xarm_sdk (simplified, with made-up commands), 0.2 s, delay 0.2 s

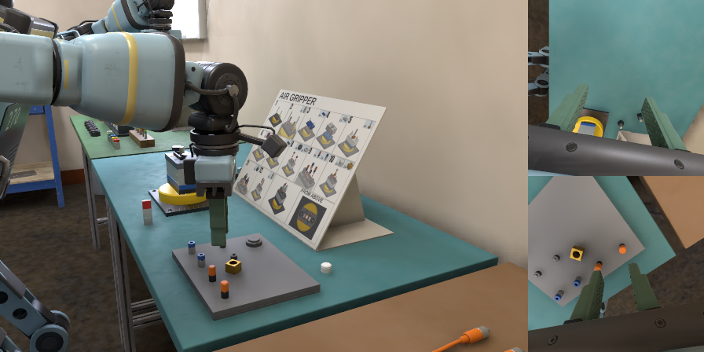R 459 -465 117, 1 1 -100, -26 -97 -1, 32. L 441 362 304, 0 0 -100, 99 17 0, 68. Base. Camera 359 -1083 381, 25 93 -28, 96 -27 -1
right.set_servo_cartesian([459.4, -464.7, 116.7, -179.4, -0.2, -15.0])
right.set_gripper_position(250)
left.set_servo_cartesian([441.2, 361.8, 304.0, 179.8, 0.3, 99.9])
left.set_gripper_position(524)
base.move(0.0, 0.0, 0.0)

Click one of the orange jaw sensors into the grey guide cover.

right.set_servo_cartesian([460.3, -478.8, 72.1, -179.7, -0.4, -15.0])
left.set_servo_cartesian([441.4, 361.9, 304.6, 179.9, 0.3, 99.8])
base.move(0.1, -0.2, 0.0)
